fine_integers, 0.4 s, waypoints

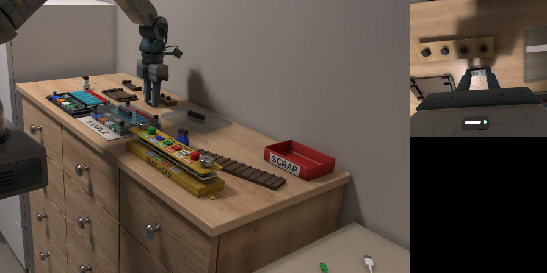R 643 173 917, 0 0 -100, -7 -100 0, 33. Base. Camera -175 -922 1336, 65 67 -36, 74 -67 7
64335,17327,91685,31374,-1056,1,3331,0,0,0

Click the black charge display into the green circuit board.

63473,17657,94961,31461,-1061,-8,0,2,1,0
